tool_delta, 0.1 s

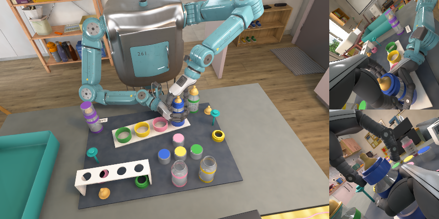R 70 665 612, 99 15 6, 6 1 -100, 2, tips 15 29 120, 26 50 120, 5 41 119. L 27 602 610, 1 100 0, 81 -1 59, 61, tips 15 -9 124, 21 -84 125, 4 -85 125. Base. Camera 734, -3 72 69, 100 5 0

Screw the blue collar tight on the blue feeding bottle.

R500501499500500499498t505534486i494488495m501493495 L501499500500502470500t500500500i500500500m500500500
